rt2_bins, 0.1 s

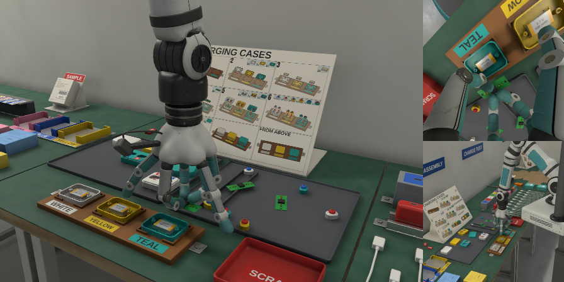R 443 74 47, 0 0 -100, 93 36 0, 11, tips 0 -13 133, 102 -33 137, 8 11 133, -8 11 133, -102 -34 138. Base. Camera 136 -395 370, 57 74 -35, 79 -61 2

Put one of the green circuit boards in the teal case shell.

0 121 128 126 128 127 129 255 128 128 128 128 128 128 128 128 128 128 128 128 128 128 128 128 128 128
